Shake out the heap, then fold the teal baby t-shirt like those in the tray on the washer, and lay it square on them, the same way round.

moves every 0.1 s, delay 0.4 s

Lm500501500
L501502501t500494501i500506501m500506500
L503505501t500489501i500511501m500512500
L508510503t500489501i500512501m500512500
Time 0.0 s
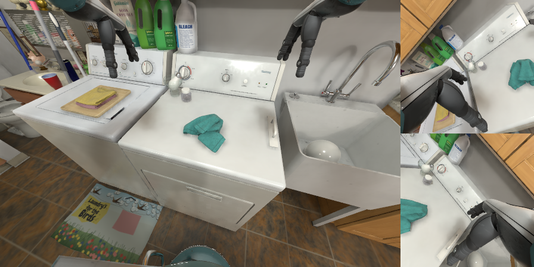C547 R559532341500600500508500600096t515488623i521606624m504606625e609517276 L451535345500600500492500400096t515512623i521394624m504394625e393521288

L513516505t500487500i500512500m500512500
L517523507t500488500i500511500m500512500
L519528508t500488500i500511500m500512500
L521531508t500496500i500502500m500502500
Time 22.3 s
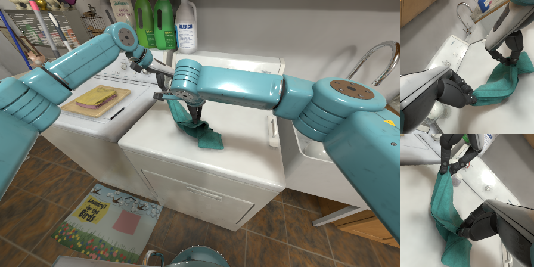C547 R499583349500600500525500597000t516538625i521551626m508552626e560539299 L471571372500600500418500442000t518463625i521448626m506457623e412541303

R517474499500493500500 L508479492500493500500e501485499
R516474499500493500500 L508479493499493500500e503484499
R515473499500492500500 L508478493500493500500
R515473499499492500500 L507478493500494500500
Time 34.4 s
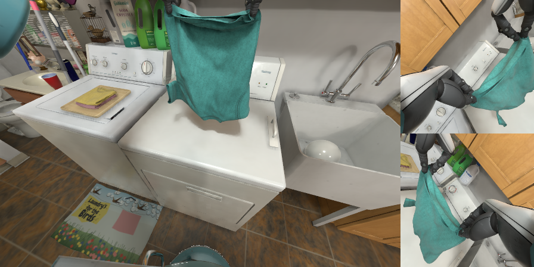C547 R531507350500600500491500600000t516538625i521551626m508552626e575502286 L483507365500600500451500413000t517463625i522448626m506457623e438502297

R496510491 L494511492
R496511490 L495511490
R497510490 L498510489
R498510490 L498511489
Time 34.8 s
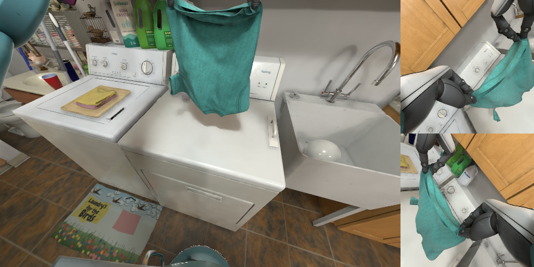C547 R531505352500600500491500600000t516538625i521551626m508552626e571501286 L484504367500600500451500413000t517463625i522448626m506457623e449498294

R497510490 L496511490e477506500
R497511490 L496511490
R497510489e510503499 L497510490
R498510490e509503499 L497510490
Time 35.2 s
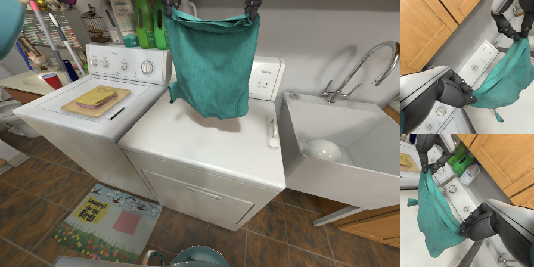C547 R530509348500600501492499600000t516538625i521551626m508552626e577504287 L483509363499600501451500413000t517463625i522448626m506457623e434503298

R497510490e508504499 L497509490
R497511490 L497510490
R497510490 L497511490
R499506497 L499506497
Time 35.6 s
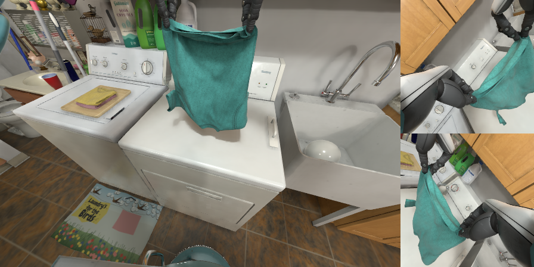C547 R528514344500600501492499600000t516538625i521551626m508552626e581506287 L481514359500600501451500413000t517463625i522448626m506457623e426506298

R503497512 L503497512
R506493519 L506493519
R505496513 L505496512
hold
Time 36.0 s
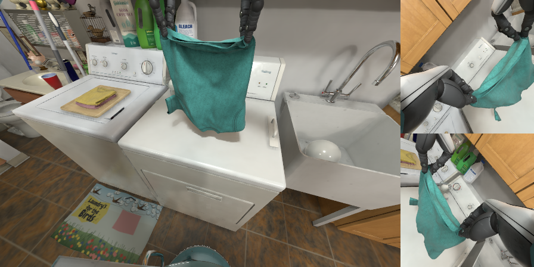C547 R527518340500600500491500600000t516538625i521551626m508552626e584508286 L480518355500600500451500413000t517463625i522448626m506457623e420509298

hold
hold
L500500501
hold
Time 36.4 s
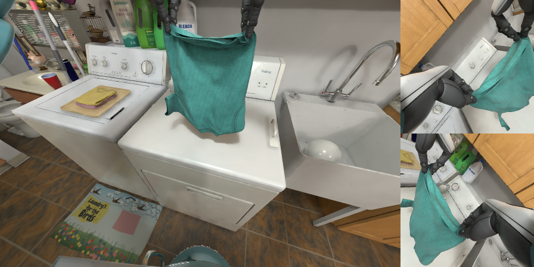C547 R529516345500600500491500600000t516538625i521551626m508552626e582507287 L482516360500600500451500413000t517463625i522448626m506457623e425508299

hold
hold
hold
hold
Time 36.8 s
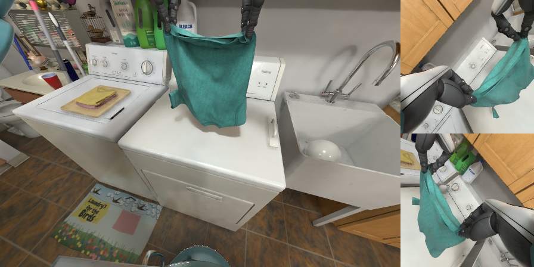C547 R529516345500600500491500600000t516538625i521551626m508552626e582507287 L481516360500600500451500413000t517463625i522448626m506457623e425508299

hold
hold
hold
hold
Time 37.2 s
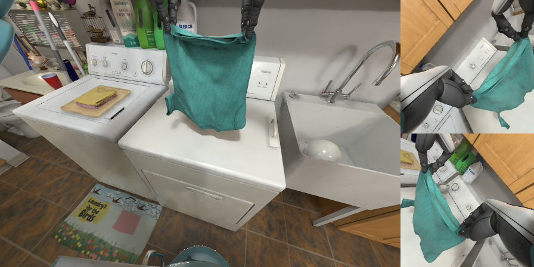C547 R529516345500600500491500600000t516538625i521551626m508552626e582507287 L482516360500600500451500413000t517463625i522448626m506457623e425508299

hold
hold
hold
hold
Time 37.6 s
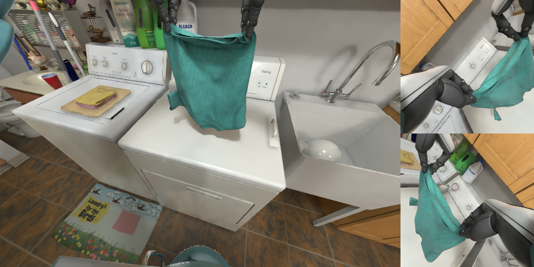C547 R529516345500600500491500600000t516538625i521551626m508552626e582507287 L482516360500600500451500413000t517463625i522448626m506457623e425508299

hold
hold
hold
hold
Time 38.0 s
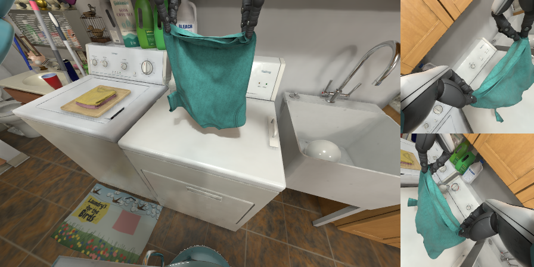C547 R529516345500600500491500600000t516538625i521551626m508552626e582507287 L482516360500600500451500413000t517463625i522448626m506457623e425508299

hold
hold
hold
hold
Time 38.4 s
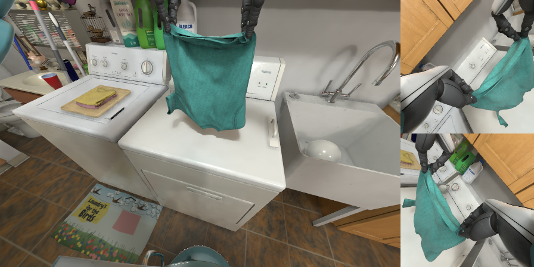C547 R529516345500600500491500600000t516538625i521551626m508552626e582507287 L482516360500600500451500413000t517463625i522448626m506457623e425508299

hold
hold
hold
hold
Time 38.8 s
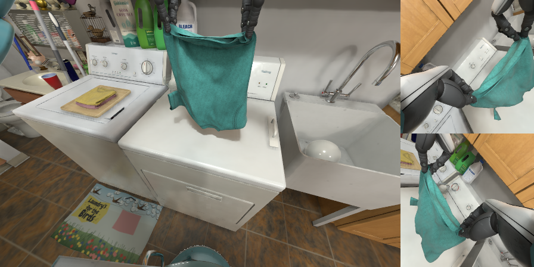C547 R529516345500600500491500600000t516538625i521551626m508552626e582507287 L482516360500600500451500413000t517463625i522448626m506457623e425508299

hold
hold
hold
hold
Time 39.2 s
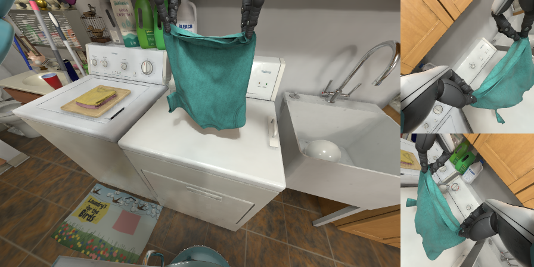C547 R529516345500600500491500600000t516538625i521551626m508552626e582507287 L482516360500600500451500413000t517463625i522448626m506457623e425508299

hold
hold
hold
hold
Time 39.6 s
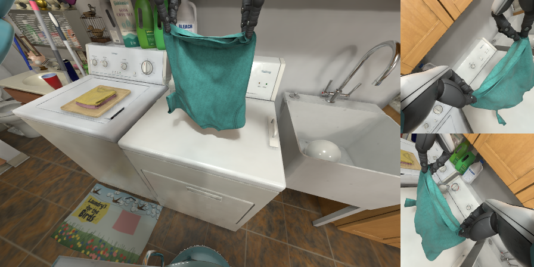C547 R529516345500600500491500600000t516538625i521551626m508552626e582507287 L482516360500600500451500413000t517463625i522448626m506457623e425508299

hold
hold
hold
hold
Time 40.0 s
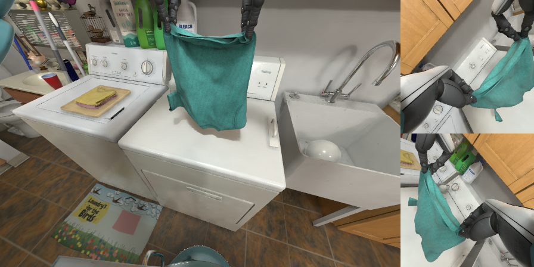C547 R529516345500600500491500600000t516538625i521551626m508552626e582507287 L482516360500600500451500413000t517463625i522448626m506457623e425508299

hold
hold
hold
hold
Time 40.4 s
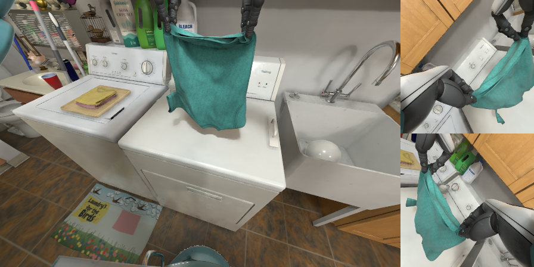C547 R529516345500600500491500600000t516538625i521551626m508552626e582507287 L482516360500600500451500413000t517463625i522448626m506457623e425508299

hold
hold
hold
hold
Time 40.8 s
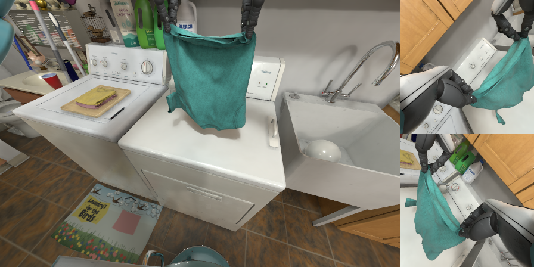C547 R529516345500600500491500600000t516538625i521551626m508552626e582507287 L482516360500600500451500413000t517463625i522448626m506457623e425508299

hold
hold
hold
hold
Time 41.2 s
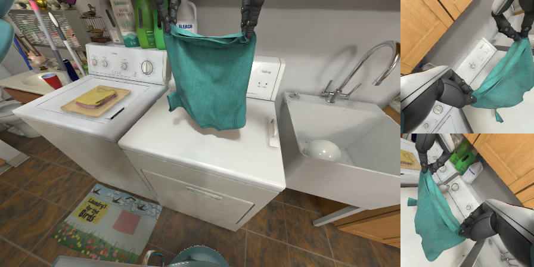C547 R529516345500600500491500600000t516538625i521551626m508552626e582507287 L482516360500600500451500413000t517463625i522448626m506457623e425508299

hold
hold
hold
hold
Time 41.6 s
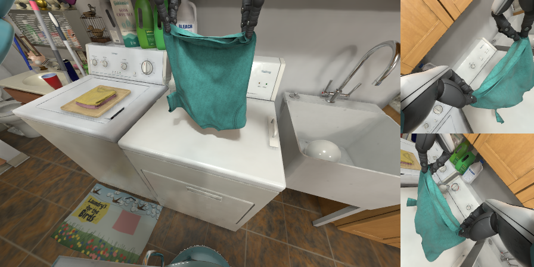C547 R529516345500600500491500600000t516538625i521551626m508552626e582507287 L482516360500600500451500413000t517463625i522448626m506457623e425508299

hold
hold
hold
hold
hold
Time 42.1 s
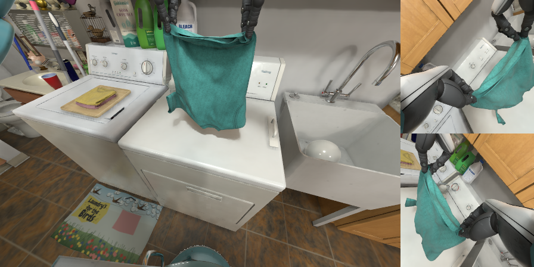C547 R529516345500600500491500600000t516538625i521551626m508552626e582507287 L482516360500600500451500413000t517463625i522448626m506457623e425508299

hold
hold
hold
hold
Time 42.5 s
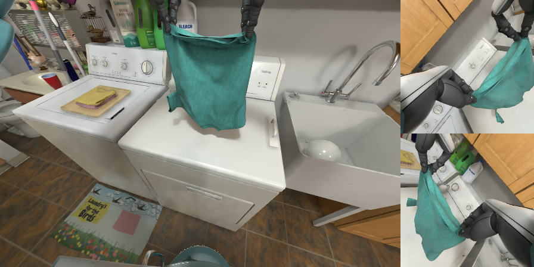C547 R529516345500600500491500600000t516538625i521551626m508552626e582507287 L482516360500600500451500413000t517463625i522448626m506457623e425508299

hold
hold
hold
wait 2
R501500498 L501500498
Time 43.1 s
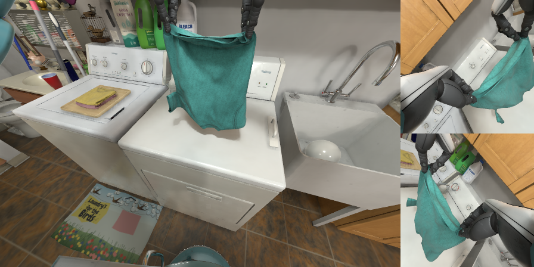C547 R529516345500600500491500600000t516538625i521551626m508552626e582507287 L482516360500600500451500413000t517463625i522448626m506457623e425508299

R503499496 L503500495
R506500491 L507500491
R509500487 L510500488
R513501483 L512500484
R515501480 L514501480
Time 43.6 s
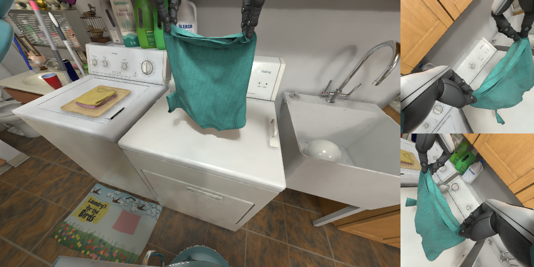C547 R529516345500600500491500600000t516538625i521551626m508552626e583507287 L482516359500600500451500413000t517463625i522448626m506457623e425508299

R517502477e524499488 L517502476
R519504475e528497483 L519503474
R519505474e527499483 L519505474
R518506476e524504486 L518507476
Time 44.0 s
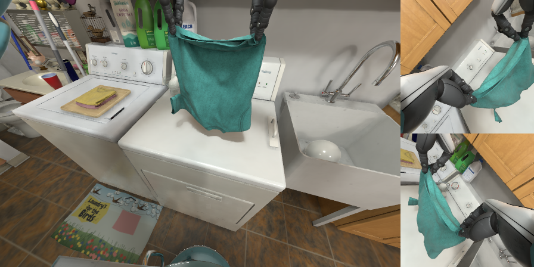C547 R534516339500600501492499600000t516538625i521551626m508552626e588508285 L486516353500600500451500413000t517463625i522448626m506457623e424508299

R516507479e520505488 L516508479
R514509482e519502486 L513508482
R511509486e516498485 L511509486
R508510489 L508511489
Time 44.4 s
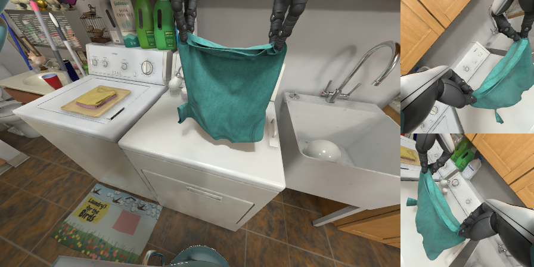C547 R541518328500600501491499600000t516538625i521551626m508552626e599508280 L494518343500600501451500413000t517463625i522448626m506457623e424507299

R504513493 L505514493
R502516497 L502515497
R501521499 L500521500
R500525501 L499526501e491512503
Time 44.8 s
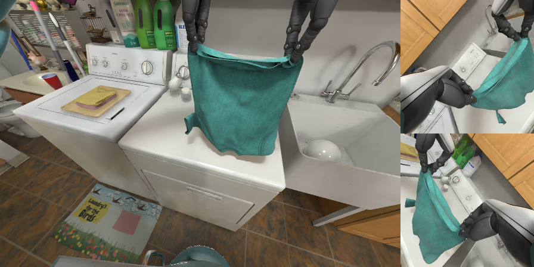C547 R547522321500600501492499600000t516538625i521551626m508552626e608509274 L499522336500600500451500413000t517463625i522448626m506457623e425508299

R497524506 L497525506e491510502
R493521512 L493520512
R488518518 L489517517
R485515521 L486515520
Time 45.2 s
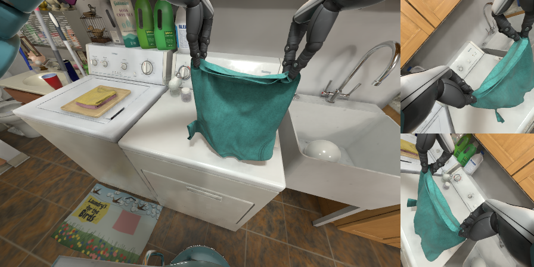C547 R548530320500600500491500600000t516538625i521551626m508552626e611513272 L500530334500600500451500413000t517463625i522448626m506457623e423511300

R484512520 L483513520
R483511517 L482511518
R481509515 L481509516
R479508514 L479508515
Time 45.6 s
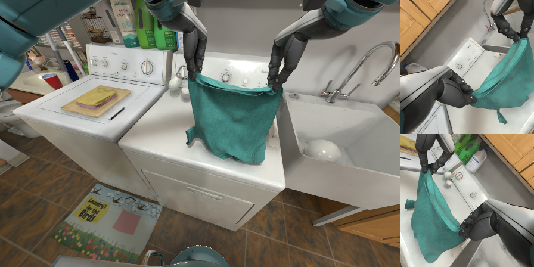C547 R544538326500600500492500600000t516538625i521551626m508552626e610517275 L497538340500600500451500413000t517463625i522448626m506457623e419516301

R478508515 L478508515
R477508515 L477507515
R477507515 L477507515
R478507514 L478507515
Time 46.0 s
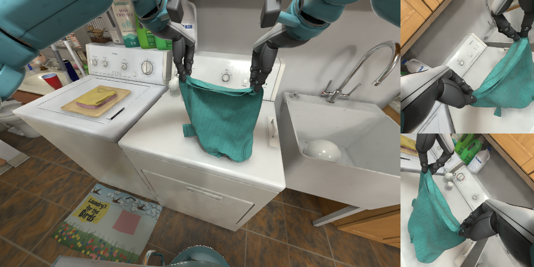C547 R536543333500600500491500600000t516538625i521551626m508552626e604518281 L489543347500600500451500413000t517463625i522448626m506457623e415520301

R479507515 L479508515
R479507515 L479507515
R480507515 L480507514
R482506514 L481506514
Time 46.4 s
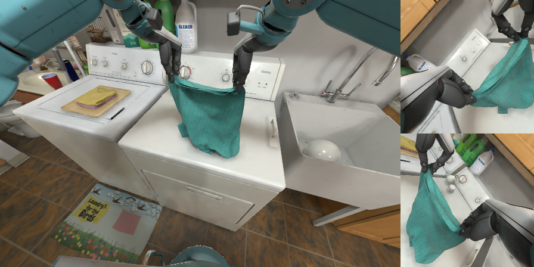C547 R527546339500600500492500600000t516538625i521551626m508552626e595519287 L480546354500600500451500413000t517463625i522448626m506457623e409524299

R484505512 L485505512e494502497
R487505510 L487504511e496501498
R489504508 L489503508e497500498
R491502506 L492502506e498502499
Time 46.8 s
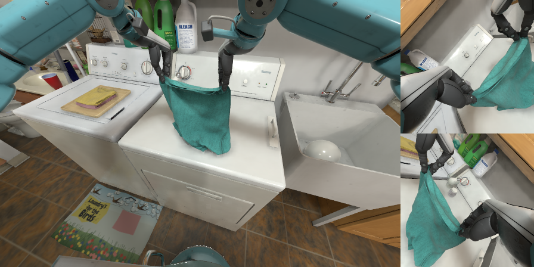C547 R518549346500600500492500600000t516538625i521551626m508552626e586520291 L471549360500600500451500413000t517463625i522448626m506457623e405527298

R494501504 L494501504e499502500
R497502503 L496503503e499503500
Le499499499
hold
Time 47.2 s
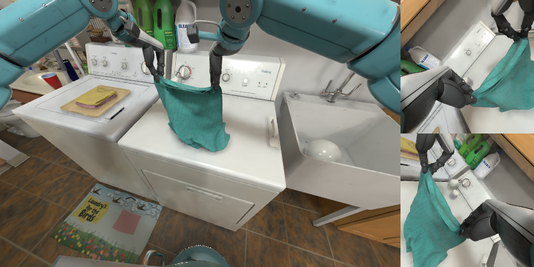C547 R513551350500600500492500600000t516538625i521551626m508552626e579521293 L466551364500600500451500413000t517463625i522448626m506457623e404529297

R500500499
hold
hold
R500500500
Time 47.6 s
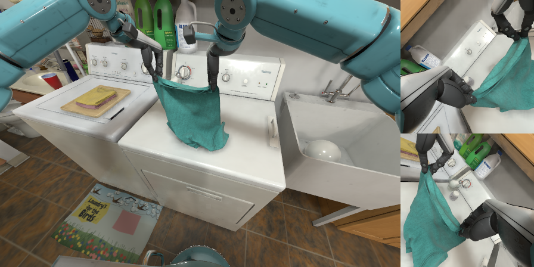C547 R511551351500600500491500600000t516538625i521551626m508552626e577521294 L464551365500600500451500413000t517463625i522448626m506457623e403529297

hold
hold
hold
hold
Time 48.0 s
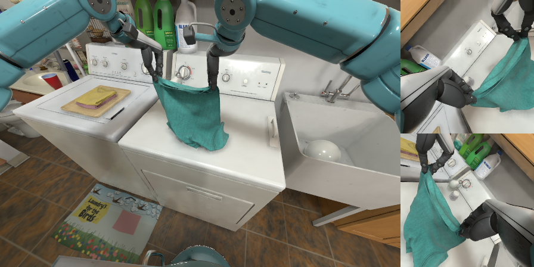C547 R511551351500600500491500600000t516538625i521551626m508552626e577521294 L464551365500600500451500413000t517463625i522448626m506457623e403529297

hold
hold
hold
hold
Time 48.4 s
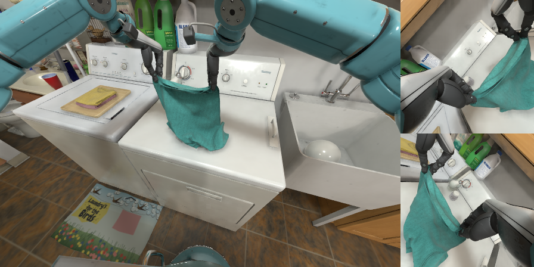C547 R511551351500600500491500600000t516538625i521551626m508552626e577521294 L464551365500600500451500413000t517463625i522448626m506457623e403529297

hold
R500500499 L500500499 B501501499
R500500498 L500500498
R500500498 L499500497500499500500 B502503498
R500500497500499500500 L499500495 B503504496
R500500496 L499500495500499500500 B504505495
R500500495500499500500 L500500494 B505505495
R501500494500499500500 L500500492500499500500 B506506494
R500500493500498500500 L500500491500498500500 B507507493
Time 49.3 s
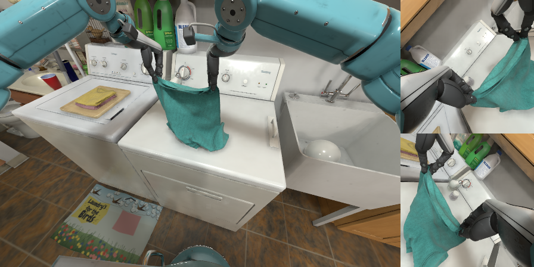C547 R511551350500600500491500600000t516538625i521551626m508552626e578521294 L464551364500600500452500413000t517463625i522448626m506457623e403529297

R500500493499498500500 L499500490 B507508493
R500500492499498500500 L499500489499498500500 B508509492
R500500491500498500500 L500500488499498500500 B509510491
R501500491500498500500 L500500488500498500500 B509510490
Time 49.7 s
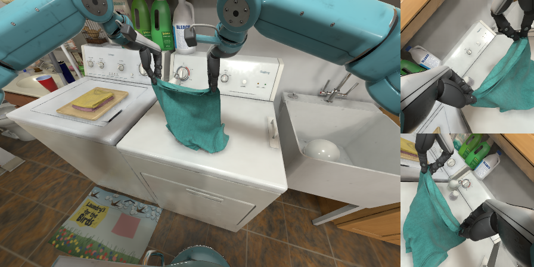C547 R512551348500600501490499599000t516538625i521551626m508552626e579521294 L464551361500600500453500412000t517463625i522448626m506457623e401529295

R501500491 L500500487500498500500 B509510490
R501500489500498500500 L500499486500498500500 B510511490
R501500489500497500500 L500499486500498500500 B510512489
R501500490 L500500486499497500500 B510512489
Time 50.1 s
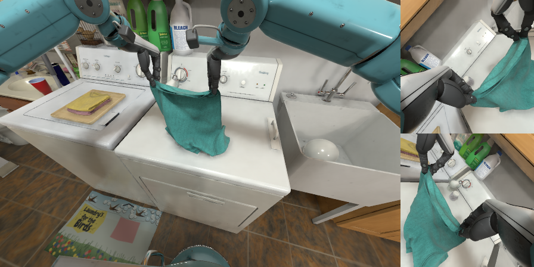C547 R512551344500600500486500599000t516538625i521551626m508552626e581521293 L464551356500600500455500410000t517463625i522448626m506457623e399529294

R501500489499498500500 L500500485 B511512489
R502500489500497500500 L501500484500498500500 B511512489
R502500490500497500500 L501501485500497500500 B511512488
R501500489 L501500485 B511512488
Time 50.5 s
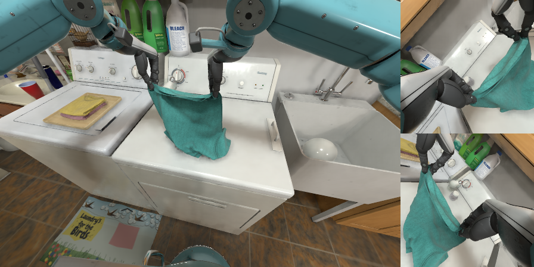C547 R512551340500600500483500599000t516538625i521551626m508552626e584521292 L464551350500600500458500409000t517463625i522448626m506457623e396529291

R501500488499498500500 L501499485500498500500 B511512489
R502500489499497500500 L501500485500497500500e495496496 B511512489
R502500489e506497496 L501500485e496494496 B511512489
R502500490500498500500 L502500486499498500500 B510512489
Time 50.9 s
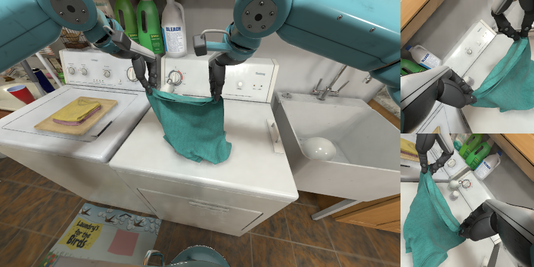C547 R513551335500600500480500598000t516538625i521551626m508552626e587522291 L464551344500600500462500408000t517463625i522448626m506457623e394529289

R502500490500498499500 L501500486499498500500 B510511489
R502500490500498500500 L501500487500498500500 B509510490
R502500491500498500500 L502500488500498500500 B509510491
R502500492500498500500 L502500488500498500500 B508510491
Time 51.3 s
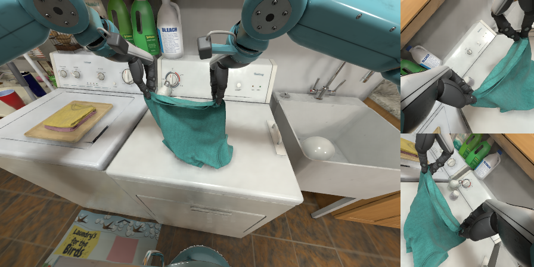C547 R513551330500600500477500597000t516538625i521551626m508552626e589521290 L465551337500600500465500406000t517463625i522448626m506457623e392527287

R501500493500498500500 L501500489500498500500 B508509492
R501500493 L501500490 B507508493
R502500494500499500500 L501500492499499500500 B506507493
R502500494500498500500 L501500493 B505506494
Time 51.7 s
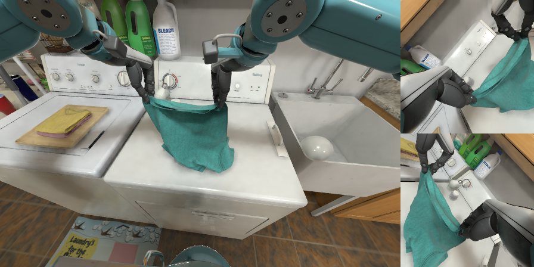C547 R514551326500600500474500597000t516538625i521551626m508552626e591521289 L465551332500600500468500405000t517463625i522448626m506457623e391526287

R501500494 L501499493500499500500 B505505495
R501500496 L501499494500499500500 B504504496
R501500497 L501500496500499500500 B503504497
L501500497500499500500 B502503498
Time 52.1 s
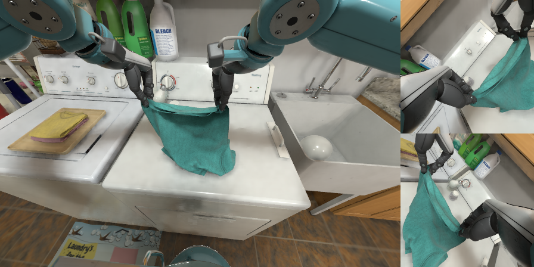C547 R515551323500600500472500596000t516538625i521551626m508552626e593521289 L466551328500600500470500405000t517463625i522448626m506457623e391526286

R500499498500499500500
L500500499 B501500499
R501500500 L501500499
hold
